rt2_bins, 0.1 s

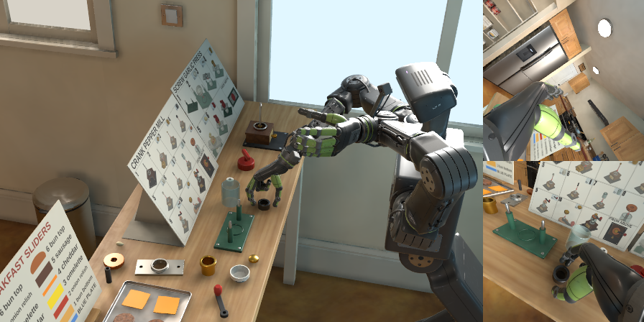R 472 -106 19, -4 38 -93, 99 11 0, 51, tips 15 14 124, 24 80 126, 6 80 125, -10 40 66, -21 39 59. L 321 252 536, 98 12 17, 13 -99 -9, 96, tips 15 12 123, 21 -106 124, 4 -106 125, -13 -107 122, -28 -104 102. Base. Camera 147 1515 1291, 20 -80 -56, -97 -24 1

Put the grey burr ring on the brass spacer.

0 128 128 128 128 128 128 144 128 128 128 128 128 128 128 128 128 128 128 128 128 128 128 128 128 128 128 128 128 0 128 128 128 128 128 128 128 128 128 128 128 128 128 128 128 128 128 128
